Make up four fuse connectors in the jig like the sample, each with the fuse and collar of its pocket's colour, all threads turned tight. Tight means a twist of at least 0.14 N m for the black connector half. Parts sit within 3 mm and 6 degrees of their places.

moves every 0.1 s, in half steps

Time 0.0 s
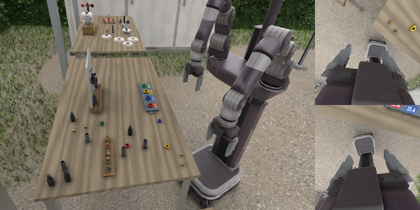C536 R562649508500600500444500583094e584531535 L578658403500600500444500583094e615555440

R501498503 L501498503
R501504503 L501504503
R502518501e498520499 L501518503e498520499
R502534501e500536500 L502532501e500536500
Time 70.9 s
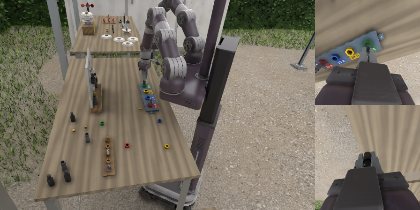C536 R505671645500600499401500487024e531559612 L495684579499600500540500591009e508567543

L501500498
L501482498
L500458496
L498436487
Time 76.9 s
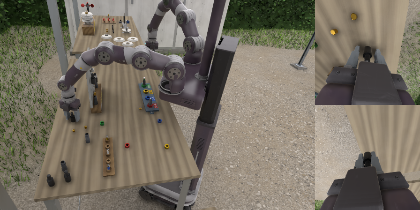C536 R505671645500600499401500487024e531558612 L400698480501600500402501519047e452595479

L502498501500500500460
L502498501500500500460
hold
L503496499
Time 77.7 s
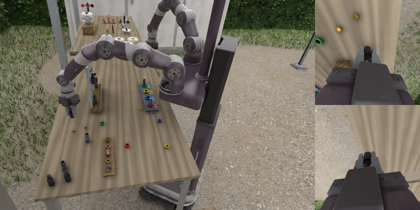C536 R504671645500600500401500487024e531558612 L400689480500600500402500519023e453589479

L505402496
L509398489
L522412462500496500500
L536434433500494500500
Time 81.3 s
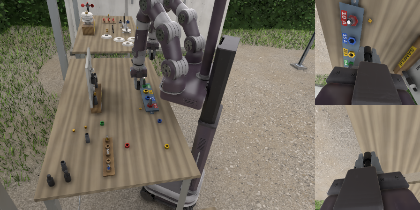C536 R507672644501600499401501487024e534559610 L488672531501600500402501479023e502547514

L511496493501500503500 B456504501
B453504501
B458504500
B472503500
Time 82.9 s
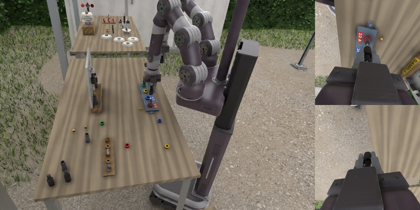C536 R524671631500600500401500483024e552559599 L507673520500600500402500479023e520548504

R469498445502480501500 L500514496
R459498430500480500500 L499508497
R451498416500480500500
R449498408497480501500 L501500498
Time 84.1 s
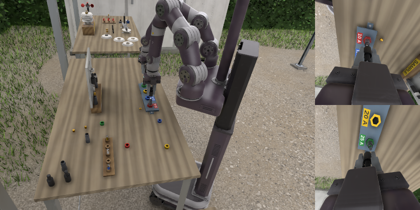C536 R495672582500600500419500441024e534558571 L507675520500600500402500479023e519549506

R488508477500480500500
R495506488499482502500
R499504495499488502500
hold
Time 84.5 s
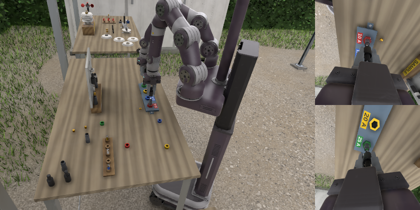C536 R493674580500600500426500433024e532560569 L507675520500600500402500479023e519549506

hold
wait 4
R504502498 L503504499
R506504497 L504510498
R507506495 L504516498
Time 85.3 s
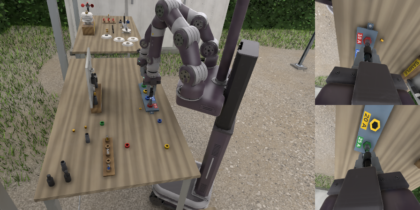C536 R494675579500600500426500433024e532560569 L507676520500600500402500479023e519550506

R507506495 L504518498
R505512496 L503520499
R503518499 L503520499
R503520499 L501520498
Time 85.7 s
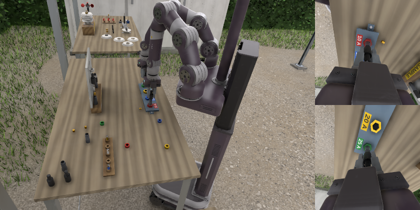C536 R494678579500600500426500433024e531562569 L507681520500600500402500479023e517554509

R503520499 L500518500
R501520498 L504512498
R501518498
R498510499 L502512497
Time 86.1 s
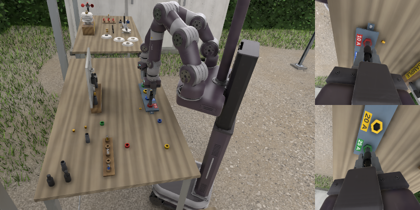C536 R495681579500600500426500433024e529564570 L507681520499600501402499479023e516555510

L502512497
hold
L502512497498500499500
hold
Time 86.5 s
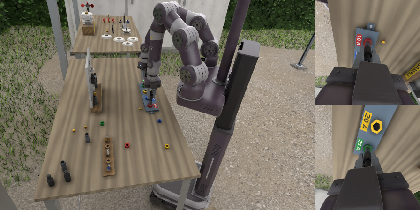C536 R494681579500600500426500433024e529564570 L507681520499600501402499479023e516555510

hold
R501502498 L502502497
R501494498 L502496497
L501494498
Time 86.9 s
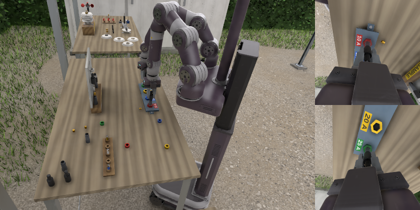C536 R494681579500600500426500433024e529564569 L507681520500600500402500479023e516555509

L501496498
R504502498 L503504499
R504510498 L503512499
R501510498 L503510499
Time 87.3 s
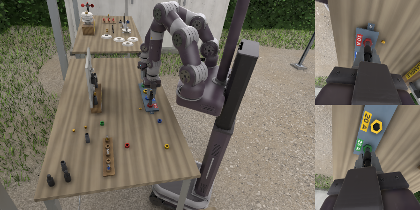C536 R494681579500600500426500433024e529564569 L508681520499600500402499479023e516555510

hold
hold
R501502498 L500502496
R503494499 L500494496
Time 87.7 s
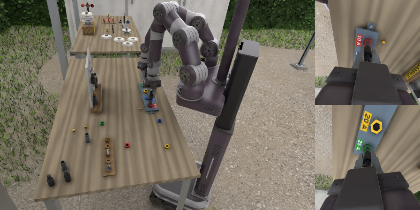C536 R494681579500600500426500433024e529564569 L507681520500600500402500479023e516555510

L501494498
L503496499
R504504498 L503506499
R501510498 L501512498
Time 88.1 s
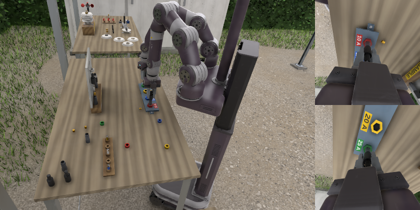C536 R494681579500600500426500433024e529564570 L507681520499600500402499479023e516555510

R500510500 L501510498
hold
hold
R502502497 L502502497
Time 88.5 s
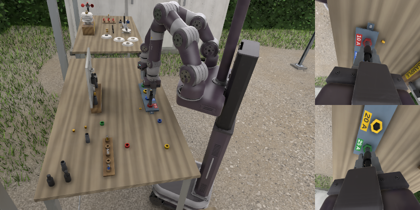C536 R494681579500600500426500433024e529564570 L507681520499600500402499479023e516555510

R502494497 L504496498
R501494498 L504494498
L504496498
R503504499 L501504498
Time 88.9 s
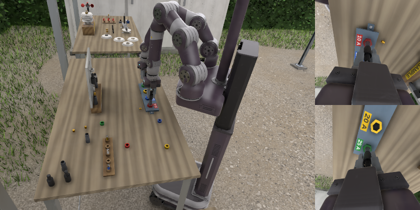C536 R494681579500600500426500433024e529564569 L507681520500600500402500479023e517555509

R503512499 L501512498
L501510498
hold
hold
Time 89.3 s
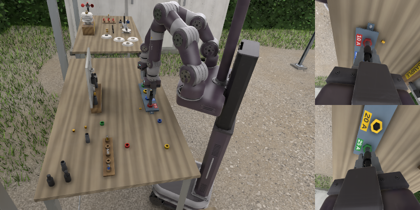C536 R494681579500600500426500433024e529564570 L507681520499600501402499479023e516555510

R502502497 L502502497
R502494497 L502496497
L501494498
L503496499
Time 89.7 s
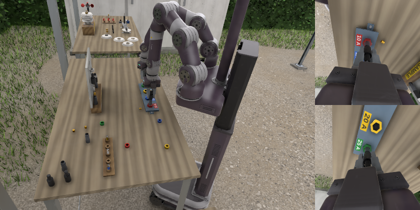C536 R494681579500600500426500433024e529564569 L507681520500600500402500479023e516555509

R503504499 L504504498
R503510499 L503512499
R503510499 L501510498
L502510497
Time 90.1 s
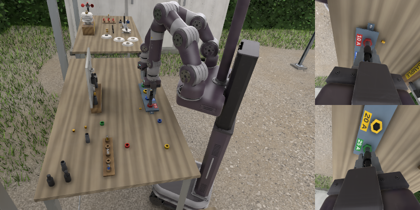C536 R494681579499600500426500433024e529564570 L507681520499600501402499479023e516555510

hold
hold
R501502498 L502502497
R501494498 L502496497
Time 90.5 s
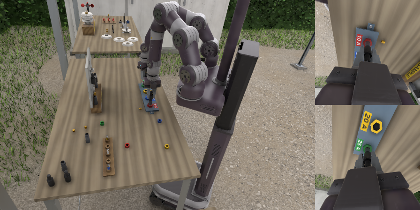C536 R494681579500600500426500433024e529564569 L507681520499600500402499479023e516555510

R503494499 L503494495
L504494493
R504504498
R502512497 L502500497
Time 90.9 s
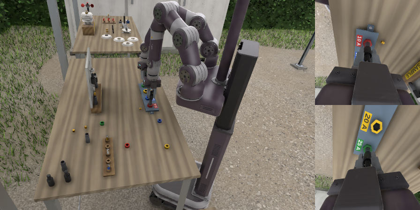C536 R494681579500600500426500433024e529564570 L508680519500600500402500479023e517554509

R501510498 L501508498
L500514500
L500512500
hold
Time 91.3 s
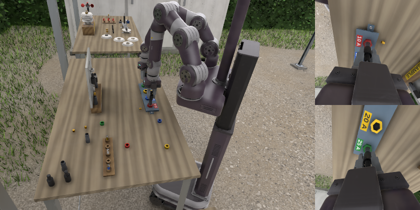C536 R494681579499600500426500433024e529564570 L508681519499600500402499479023e516555509

hold
R501502498 L501502498
R502494497 L501496498
R504494498 L500494500
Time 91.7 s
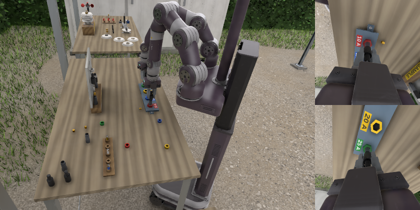C536 R494681579500600500426500433024e529564569 L507681519500600500402500479023e516555509

R505494496 L501494503
hold
R505498496 L503500499
R504508498 L501506498
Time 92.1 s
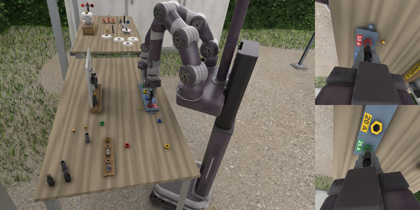C536 R495680578500600500426500433024e530563569 L508681520500600500402500479023e517554509

R501514498 L501512498
R500510500 L501514498
L501518498
Re495508501 L501520498e498520503
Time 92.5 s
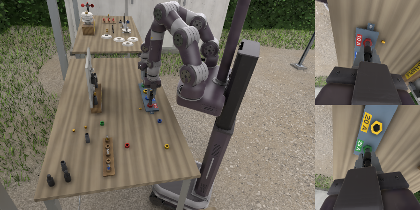C536 R495681578499600500426500433024e529564569 L507681520499600501402499479023e516555510

hold
R501510498
hold
R500508500 L502518497
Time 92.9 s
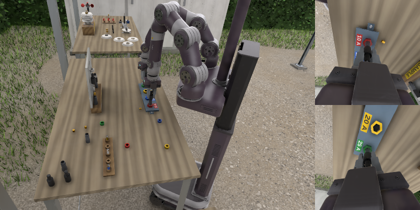C536 R495681578499600500426500433024e529564569 L507681520499600501402499479023e517556509

R501502498 L502506497
R501494498 L502496497
R500494500 L500494496
R499494502 L501494494
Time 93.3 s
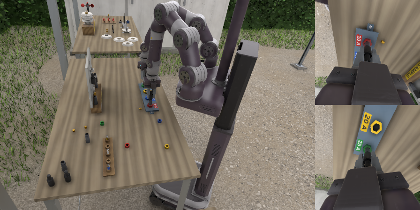C536 R494681579500600500426500433024e529564569 L507681520500600500402500479023e517555508

R502496501
R503498499 L504500498
R503506499 L503506499
R501512498 L501512498
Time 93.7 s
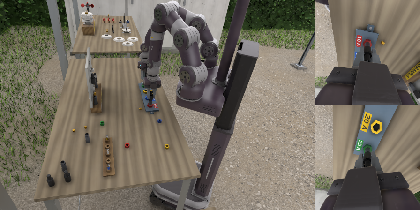C536 R495681579500600500426500433024e529564569 L508681519500600500402500479023e517555508

R500514500 L500514500
R501518498 L501518498
L501520498
hold
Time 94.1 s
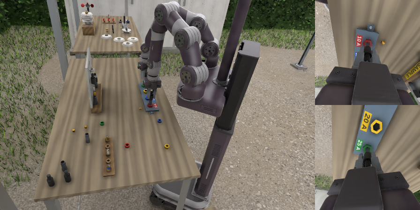C536 R495681579499600501426500433024e529565570 L508681519499600501402499479023e517556509

R503518499
L499520497
R503516499 L499518497
R503504499 L499506497
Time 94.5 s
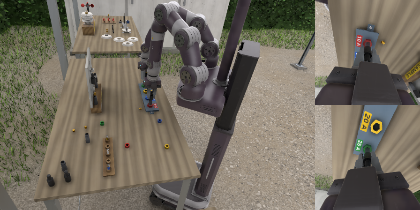C536 R495681579499600501426500433024e529565570 L508681519499600501402499479023e517556508

R503494499 L499496497
R500494500 L501494498
L505494499
R504502498
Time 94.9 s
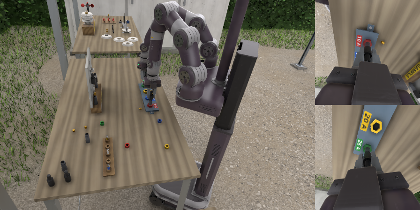C536 R494681579500600500426500433024e529564569 L508681519500600500402500479023e518555508

R504508498 L504500498
R501512498 L501506498
R503516499 L500512500
L500516500
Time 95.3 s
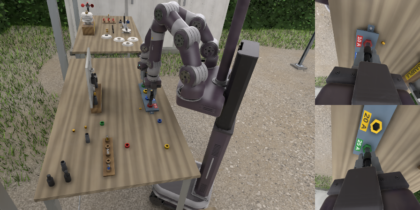C536 R494681579499600500426499433024e529565570 L508681519499600500402499479023e517555508

L501518498
L501520498
hold
R503516499
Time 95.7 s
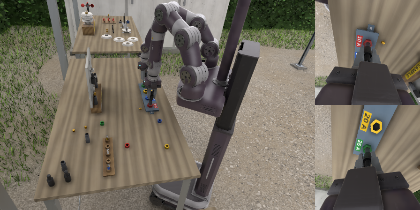C536 R494681579499600501426499433024e529565570 L508681519499600501402499479023e517555508

L502520497
R504516498498508496500 L502518497
R504516498498544496500 L502508497
R503514499499582497500 L501496498
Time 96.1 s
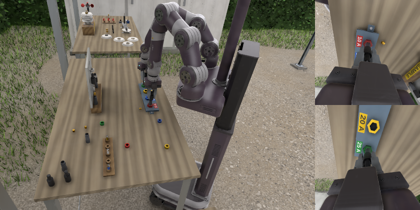C536 R495682578500600499413500450024e528565570 L508681519499600500402499479023e517555508

R500508500501602498500 L498494499
R502508501502606501500 L496496500
R504508500502606501500
R504506500501606498500
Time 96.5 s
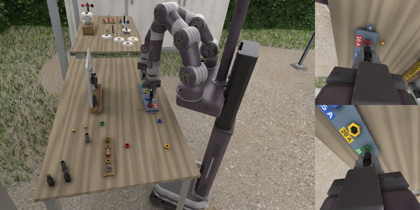C536 R494682579499600499403499525024e529565570 L507681519500600500402500479023e517555508

R504506500501606498500 L500504500
R506506501501606498500 L500510500
R507506500501606498500 L503514499
R507506500499608497500 L503518499
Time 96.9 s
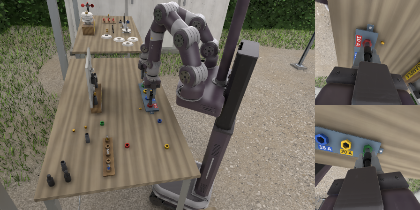C536 R494682579498600501449498586024e529565570 L507681519500600500402500479023e517555508

R505504499498608496500 L501520498
R506504497498606496500
R506504497498606496500
R506504497498606496500
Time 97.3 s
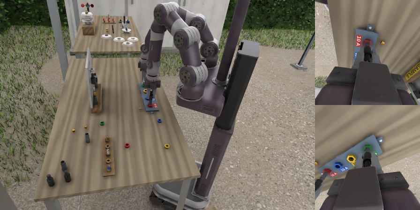C536 R494682579498600501525500597024e529565570 L507681519500600500402500479023e517555508

R505502496498606496500
R505502496498606496500
R505502496498606499500
R504502498498608499500
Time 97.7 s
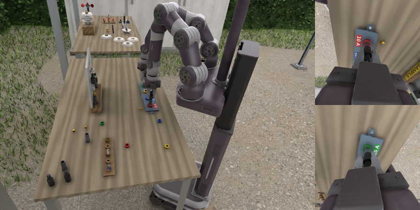C536 R494682579499600501586501551024e529565570 L507681519500600500402500479023e517555508

R502500497498608499500
R502500497498606499500
R502500497498606499500
R502500497498606499500
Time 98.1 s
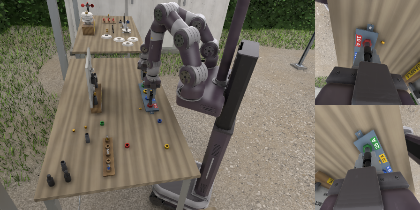C536 R494683579499600501597501475024e529566570 L507681519500600500402500479023e517555508

R502500497499606497500
R504498498499606497500
R504498498498606499500
R504498498498606499500
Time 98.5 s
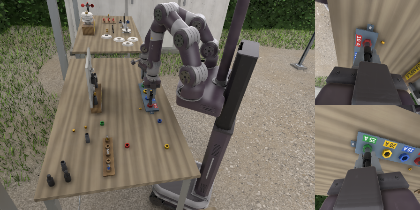C536 R494683579499600500551501414024e529566570 L507681519500600500402500479023e517555508

R503498495499606497500
R503498495499600497500
R502498497498564499500
R504498498498524499500
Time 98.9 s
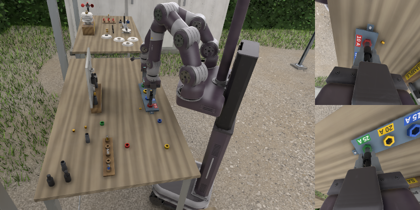C536 R494682579499600501497500400024e529566570 L507681519500600500402500479023e517555508

hold
hold
R502498497499478497511 L502508497
R502498497499452497500 L502496497
